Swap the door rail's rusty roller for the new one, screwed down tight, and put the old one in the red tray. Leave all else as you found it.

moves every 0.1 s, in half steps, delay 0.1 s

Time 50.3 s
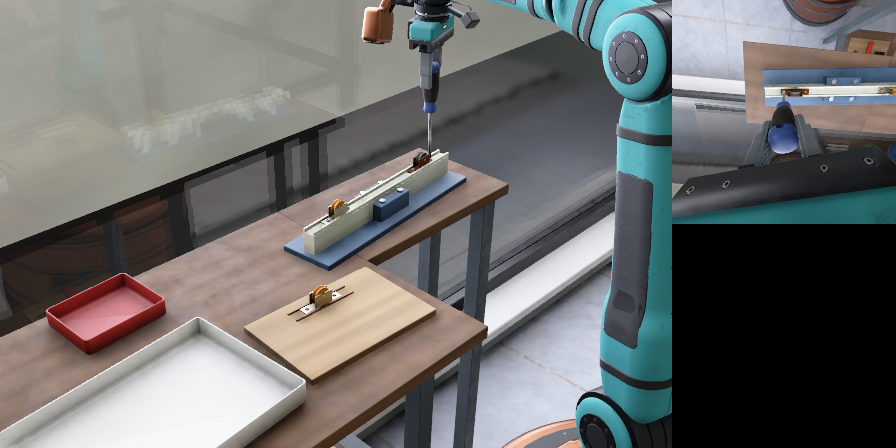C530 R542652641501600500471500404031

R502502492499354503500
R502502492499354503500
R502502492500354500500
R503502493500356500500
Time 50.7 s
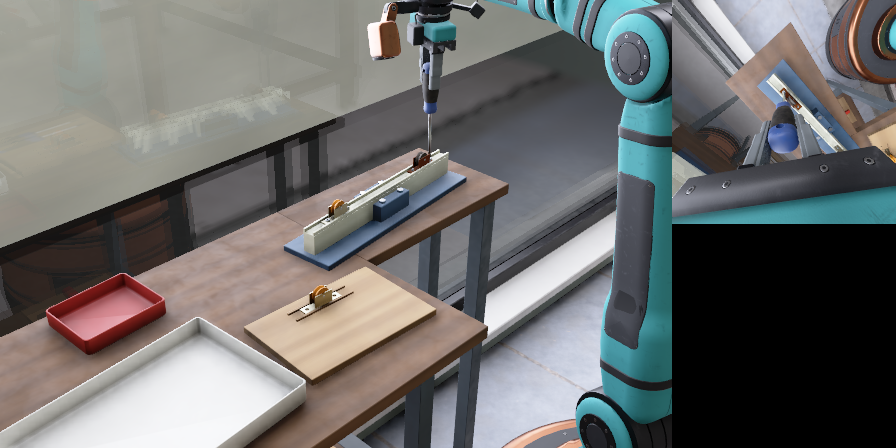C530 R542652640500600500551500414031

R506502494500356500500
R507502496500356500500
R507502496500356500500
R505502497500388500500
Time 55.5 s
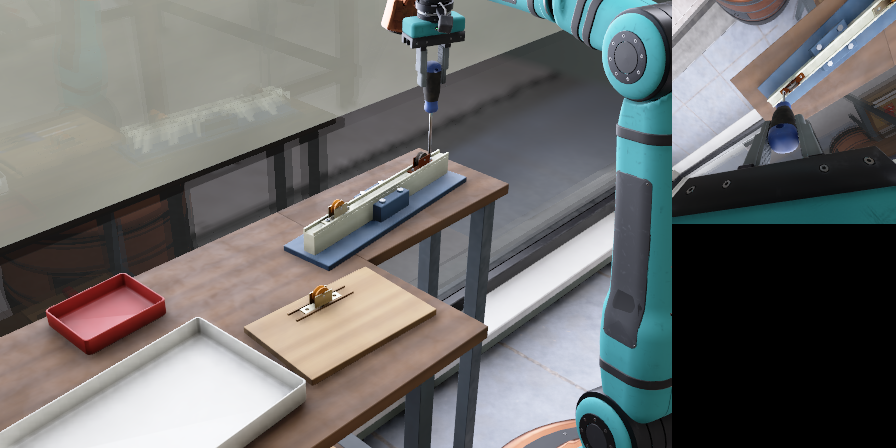C530 R543652641500600500416501446031

R494502494498356501500
R496502493498356501500
R497502492501354502500
R499502491499354503500
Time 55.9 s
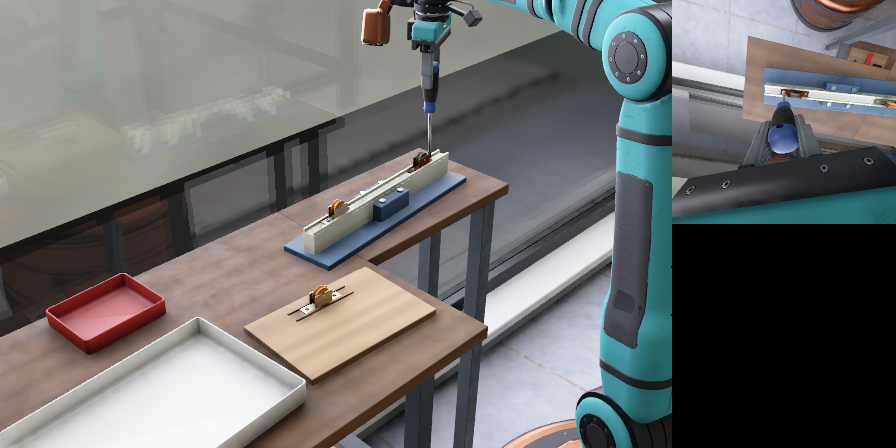C530 R542652641500600500483500401031

R499502491498354501500
R502502492500356500500
R502502492500356500500
R505502492500356500500
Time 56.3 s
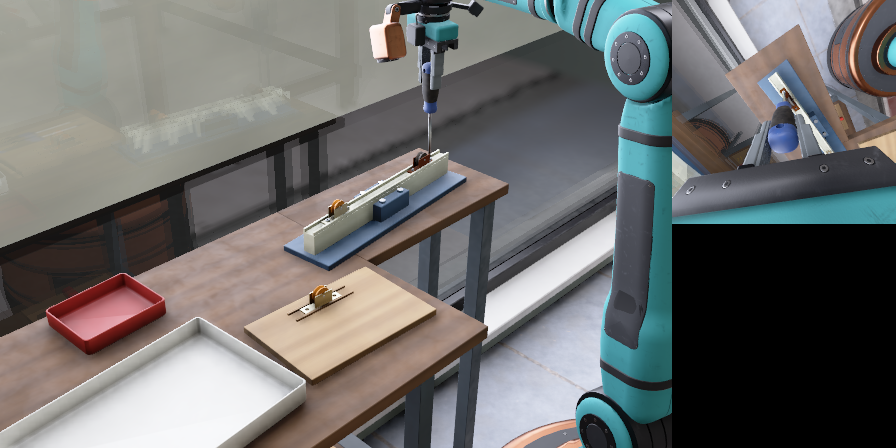C530 R542652639500600500561500421031

R506502494500354500500
R507502496500354500500
R507500496500358500500
R505494497500392500500
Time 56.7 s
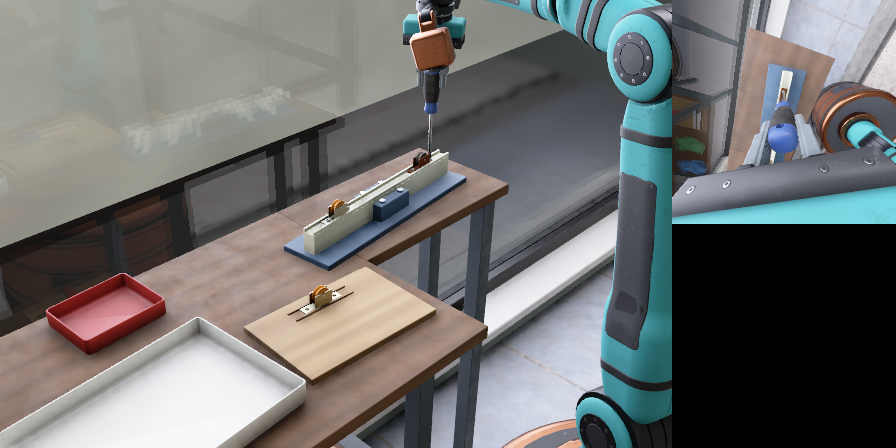C530 R543652639500600500600500492031

R503486498500440500500
R501484497500512500500
R496486498501576502500
R494492499500618500500
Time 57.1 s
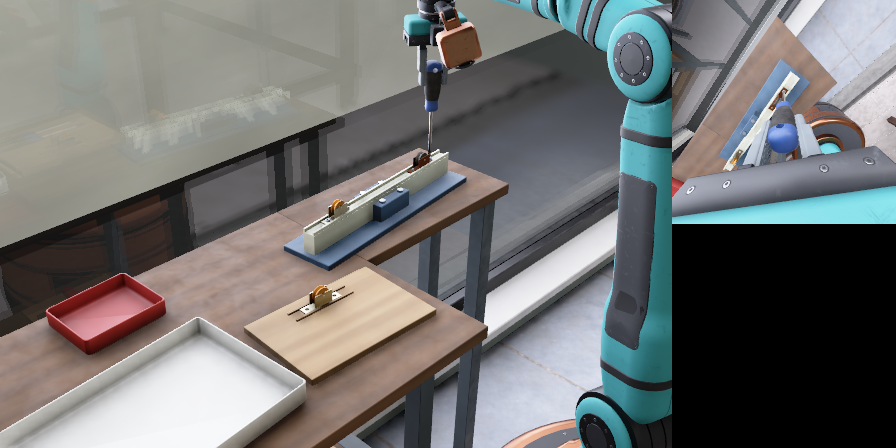C530 R543650639500600500600500501031

R494496501500636500500
R495498503500642500500
R496498505501644502500
R498496504501644502500
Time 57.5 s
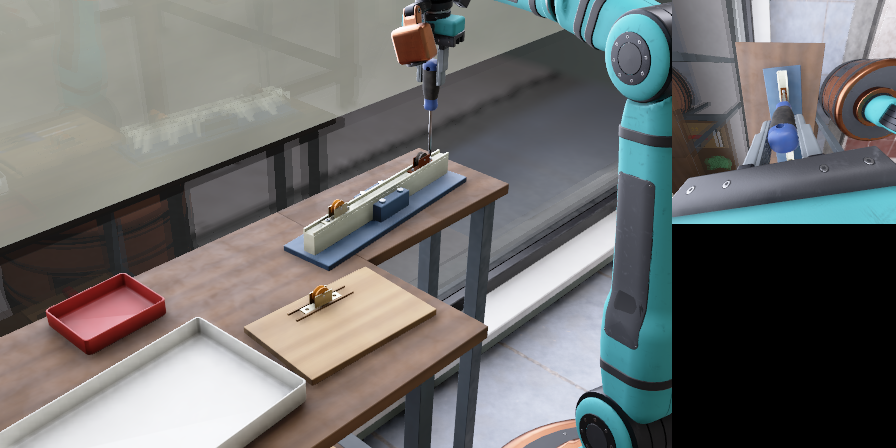C530 R542650639500600499570499429031

R499496506501642502500
R500496504500642500500
R501498506500644500500
R503498505500644500500
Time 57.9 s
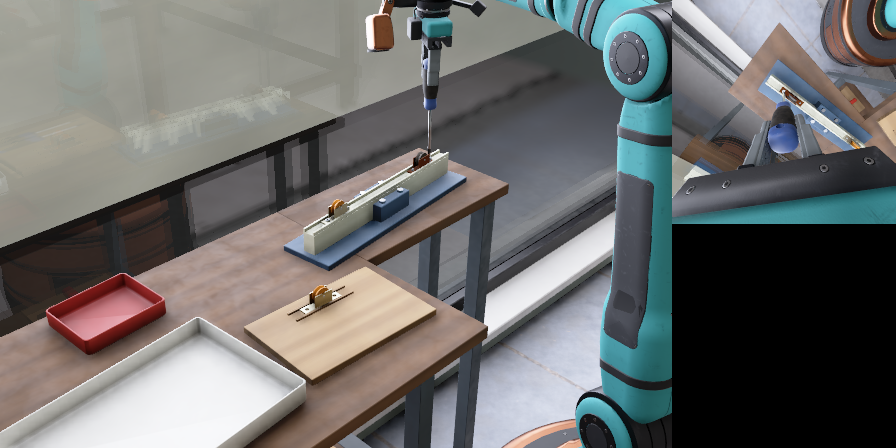C530 R542650641500600499495499400031

R505498504502644499500
R507498503502644499500
R507496503502644499500
R507496500500644500500
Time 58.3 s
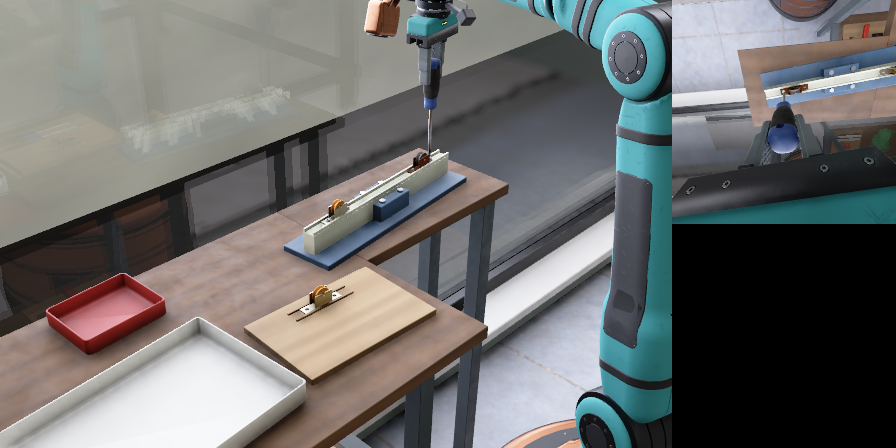C530 R543650642500600500430500429031

R507496500500642500500
R508498497500642500500
R507498496502642499500
R507498493502644499500
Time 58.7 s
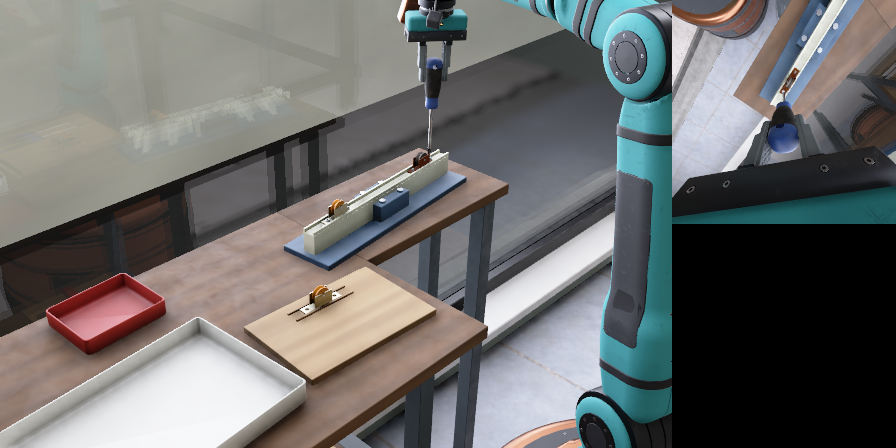C530 R544650642500600500401500514031

R507496493499644498500
R505496492500644500500
R505496492500644500500
R502498492500642500500
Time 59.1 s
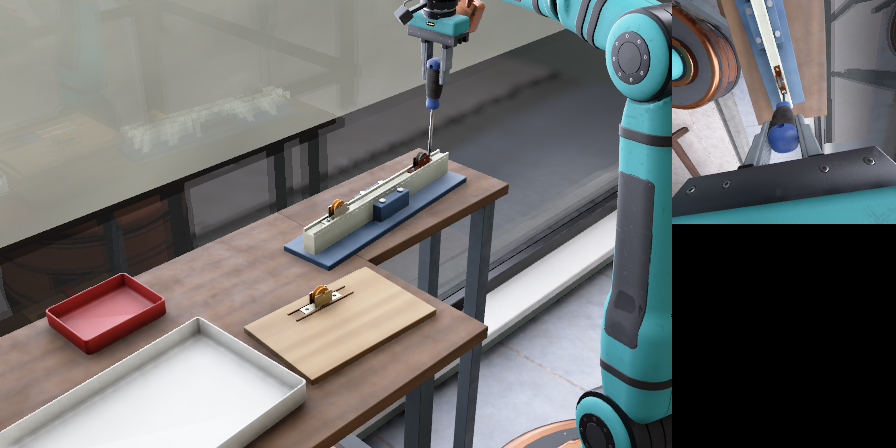C530 R545650641500600500444500583031

R502504492499610498500
R500512493499566498500
R500512496
hold
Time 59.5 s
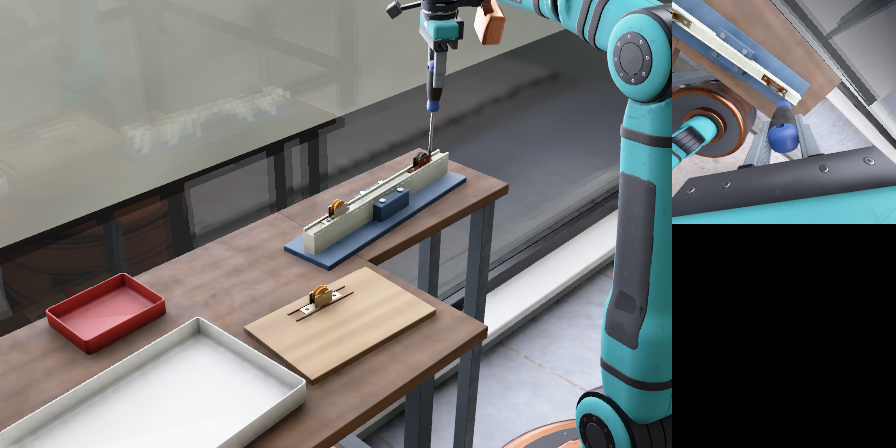C530 R545651640501600500488500599031

hold
hold
R501502502500454500500
R500502504500406500500
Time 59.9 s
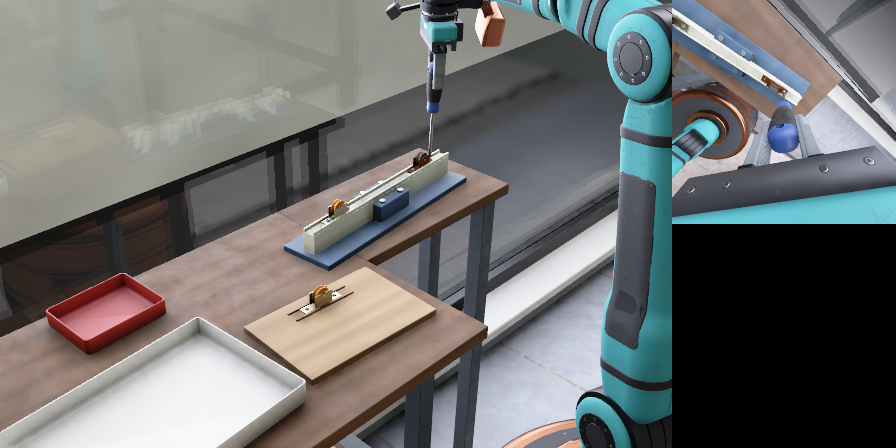C530 R545652640501600500485500599031

R499502506500370500500
R498502504500358500500
R496502505501356502500
R495502503501354502500
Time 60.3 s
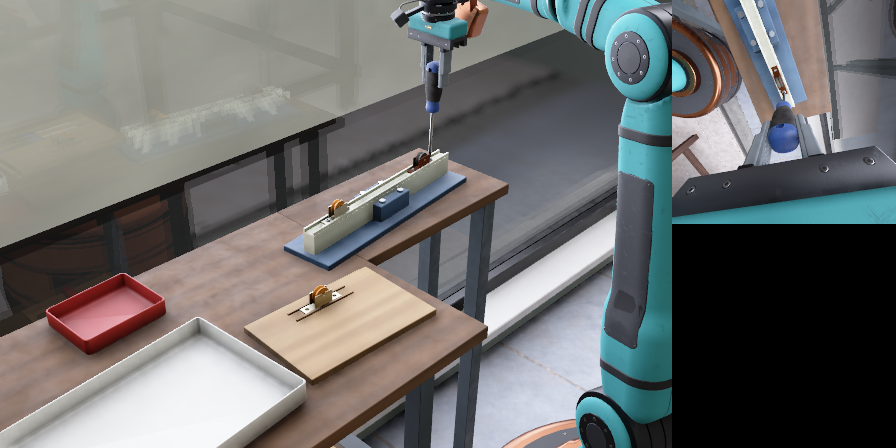C530 R545652641501600500428501569031

R494502501500354500500
R493502500500354500500
R493502500501354502500
R494502499498354501500
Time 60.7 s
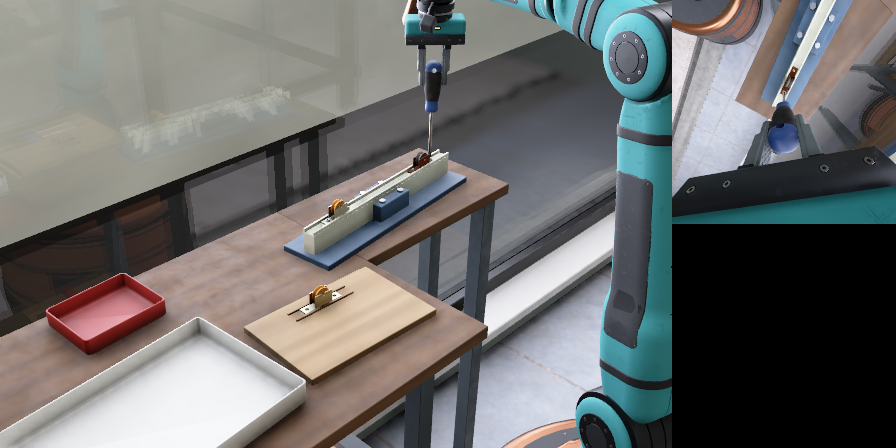C530 R543652642501600500402501483031

R493502497498354501500
R495502496498356501500
R496502493499356503500
R497502492499356503500
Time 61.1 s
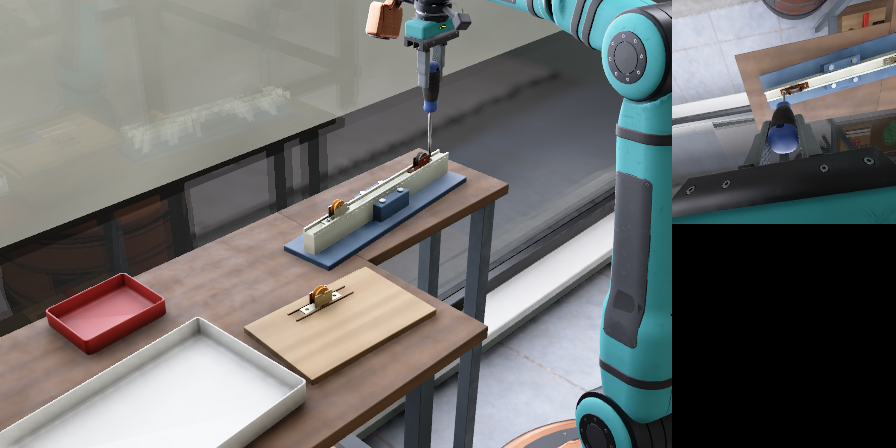C530 R542652641500600500446500416031

R497502492498354501500
R499502491500354500500
R499502491500354500500
R502502492500354500500
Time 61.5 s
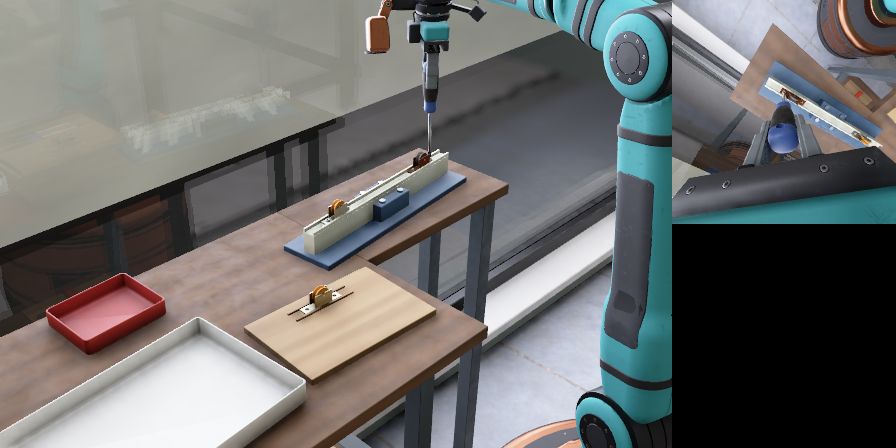C530 R542652640500600500516500401031

R503502493500354500500
R506502494498354501500
R506502494500354500500
R507502496500354500500
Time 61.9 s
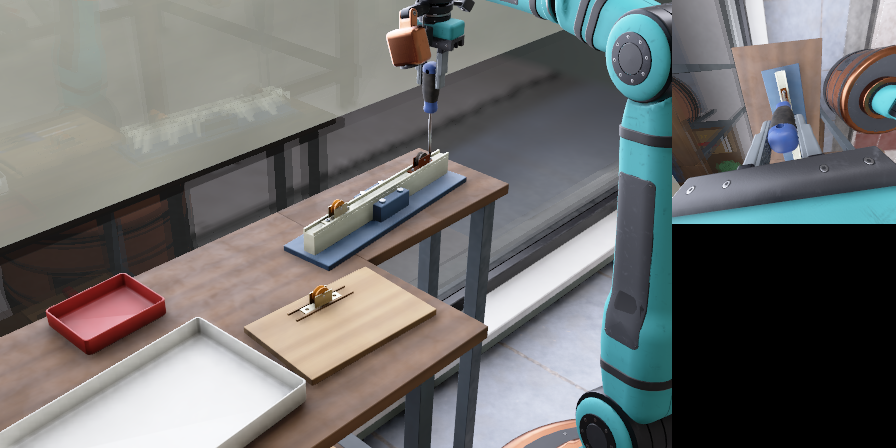C530 R543652639500600500589500454031

R507502496500360500500
R505502497500396500500
hold
hold
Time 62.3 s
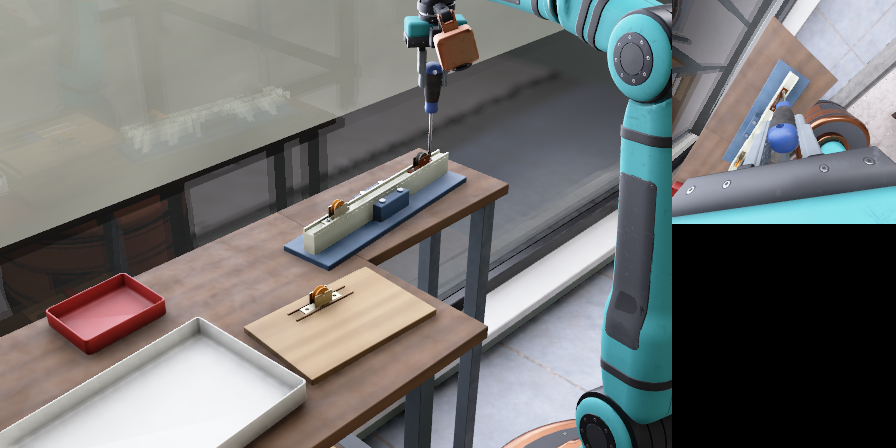C530 R543652639500600500599500516031

hold
hold
hold
R502484499
R501466494498504501500
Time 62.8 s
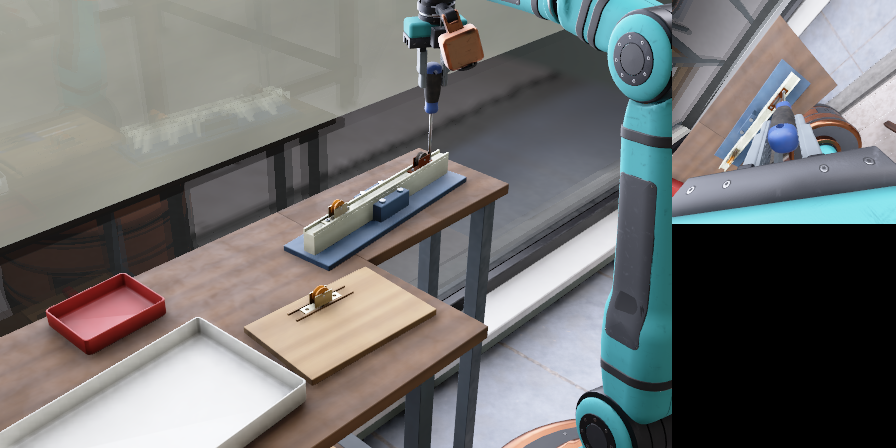C530 R543652639500600500598500518031

R496446474496526500500
R489438448493554500500
R484448421488584500500
R484462399483604503500
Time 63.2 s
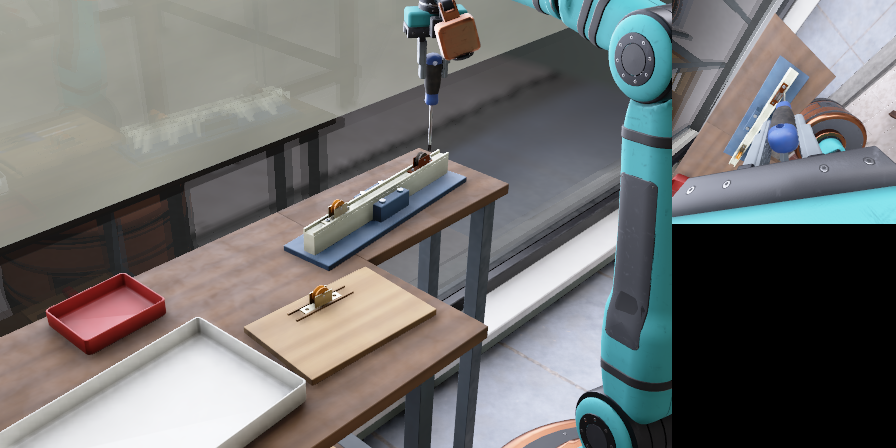C530 R542644634500600497600500500031

R491478390481616507500
R497488386481622512500
R506494385484624512500
R511498382486624516500
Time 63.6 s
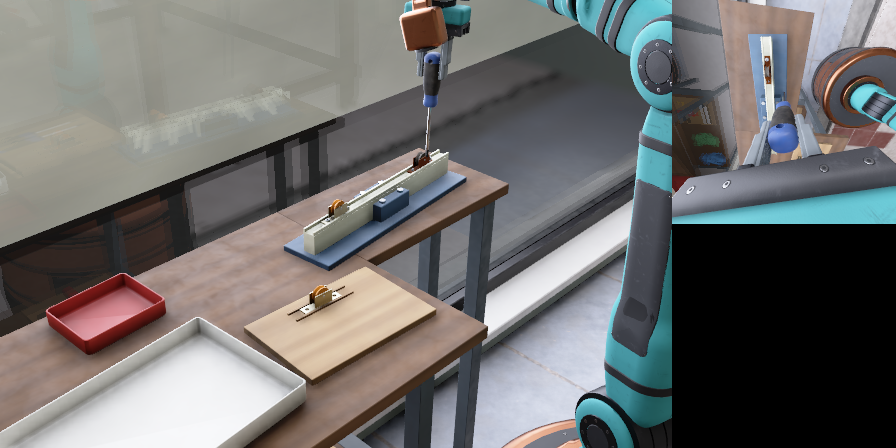C530 R541640617492599490579500438031

R514502376490624518500
R515502368492624521500
R512504365497620521500
R507504364498616520500
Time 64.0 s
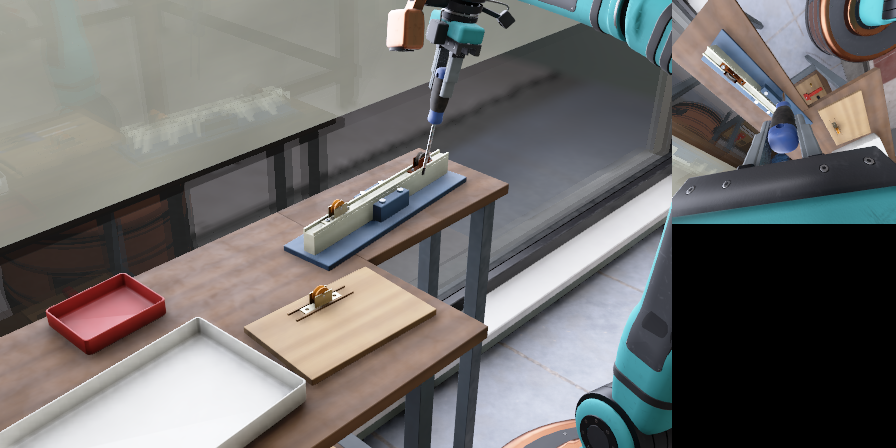C530 R543641596476597496519500402031

R501504370502606518500
R495504376503596517500
R491504383507586515500
R488502397506576513500
